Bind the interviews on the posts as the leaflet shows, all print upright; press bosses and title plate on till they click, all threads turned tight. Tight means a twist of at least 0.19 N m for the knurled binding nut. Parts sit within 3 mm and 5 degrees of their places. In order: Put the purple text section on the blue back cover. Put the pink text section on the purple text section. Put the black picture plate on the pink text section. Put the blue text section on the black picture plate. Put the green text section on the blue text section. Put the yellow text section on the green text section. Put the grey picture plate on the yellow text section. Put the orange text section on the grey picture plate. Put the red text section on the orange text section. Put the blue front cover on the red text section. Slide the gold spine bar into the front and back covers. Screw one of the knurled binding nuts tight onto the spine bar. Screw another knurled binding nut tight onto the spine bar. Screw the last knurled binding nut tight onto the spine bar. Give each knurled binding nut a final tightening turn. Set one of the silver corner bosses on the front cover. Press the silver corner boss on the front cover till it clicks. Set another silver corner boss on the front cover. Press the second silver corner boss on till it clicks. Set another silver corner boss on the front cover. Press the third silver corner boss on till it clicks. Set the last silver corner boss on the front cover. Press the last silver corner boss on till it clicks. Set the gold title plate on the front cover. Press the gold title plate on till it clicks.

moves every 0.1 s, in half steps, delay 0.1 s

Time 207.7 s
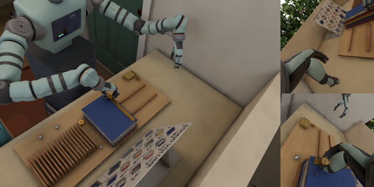C551 R484690394500600500599501516017t511524604i520554605m505554605e393647362 L565672444500600500482500598060t513497604i518424605m504424605e519666510

R502494501498566499500t506523491i498489497m500490496
R502496501498566499500t507524491i498489496m500489496
R500496500500566500500
R500496500500566500500
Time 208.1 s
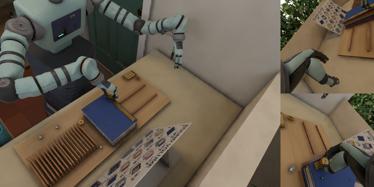C551 R484690394500600500594500467016t510525604i520553605m504553604e398645363 L565672444500600500482500598060t513497604i518424605m504424605e519666510

R500496500498566499500
R500496500498566499500
R500496500499566502500t508525490
R500496500499566502500
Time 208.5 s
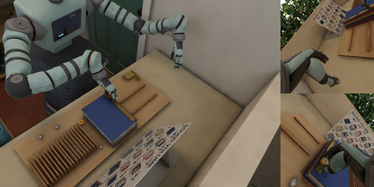C551 R484690394501600500567500426015t509525604i520553605m504553604e408642366 L565672444500600500482500598060t513497604i518424605m504424605e519666510

R500496500499562502500
R498494499499540502500
Rt510525490
hold
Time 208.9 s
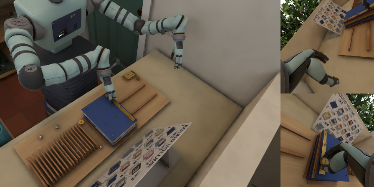C551 R484690394500600500531500405015t509525604i520553605m504553605e419635370 L566672444500600500482500598060t513497604i518424605m504424605e519666510

hold
R498496499500496500500t507519493i498492497m500492496
R498496499500488500500t502507498i499497499m500497499
R498496499500458500500t499500500i500501500m500501500
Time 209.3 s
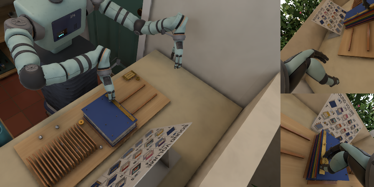C551 R484690394500600499532499405016t511525604i520553605m504553605e419635370 L566672444500600500482500598060t513497604i518424605m504424605e519666510

R497496500502426501500t499499500i500501500
R497496500502412501500t499499500i500502500m500502500
R497498500500408500500t499499500i500503500m500502500
R496498499500406500500t499496499i500505500m500505500
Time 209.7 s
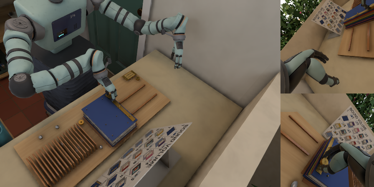C551 R484689394499600500571501430021t511521605i520554605m504555605e408643365 L566672444500600500482500598060t513497604i518424605m504424605e519666510

R497498500501406498500t501496499i500505500m501504500
R498498499501408498500t501497500
R498496499501408498500t502499500
R499496502501408498500m501501500
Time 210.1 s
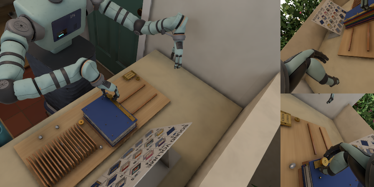C551 R484690394499600499600501493029t511518604i520559605m504559605e395647362 L565672444500600500482500598060t513497604i518424605m504424605e519666510

R499496502501416498500
R500494503501446498500
hold
hold
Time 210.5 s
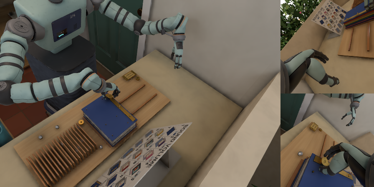C551 R484689394500600499588500548029t512518604i520560605m505560605e394649362 L565672444500600500482500598060t513497604i518424605m504424605e519666510

hold
R499498502t500504500i500497500m500496500
hold
Rt500504500m500496500
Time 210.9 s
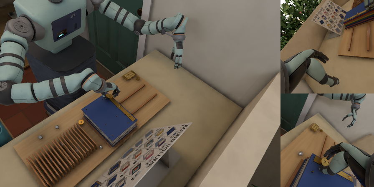C551 R484689394500600500587500549027t512520604i520559605m505558605e394649362 L565672444500600500482500598060t513497604i518424605m504424605e519666510

R499498502502502501500t500504500i500497500m500496500
R499498502500514500500t500499500m500496500
R499496502500530500500t500498500i500497500
R497496503501536498500i500497500m500501500
